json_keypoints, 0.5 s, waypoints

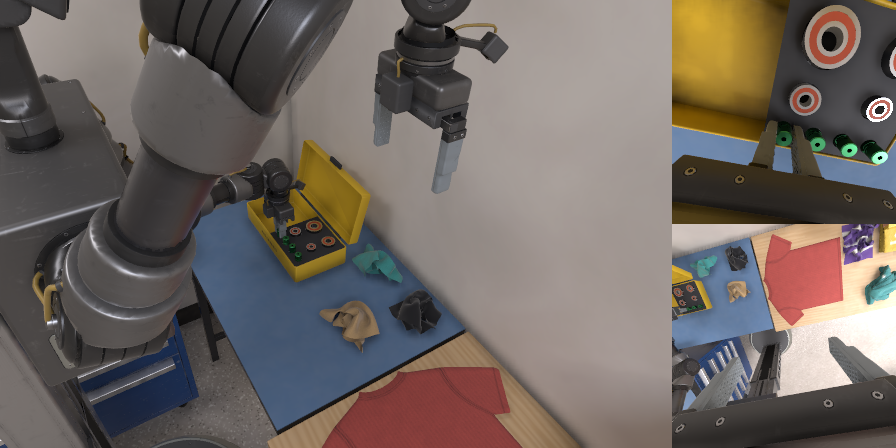R 446 -281 741, 0 0 -100, 0 -100 0, 110. L 552 361 81, 0 0 -100, 0 -100 0, 19. Base. Camera 88 -672 1072, 41 64 -65, 85 -52 3
{"right": {"points": [446.4, -280.7, 860.6, 446.4, -215.7, 740.6, 446.4, -345.7, 740.6]}, "left": {"points": [551.5, 360.9, 201.1, 551.8, 341.6, 81.1, 551.9, 380.5, 81.1]}, "base": [0.0, 0.0, 0.000]}

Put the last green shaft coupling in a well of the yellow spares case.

{"right": {"points": [446.9, -280.9, 860.5, 446.8, -215.8, 740.6, 446.8, -345.8, 740.4]}, "left": {"points": [550.4, 361.3, 199.3, 551.5, 334.2, 79.3, 551.9, 388.1, 79.2]}, "base": [0.1, 0.0, -0.001]}
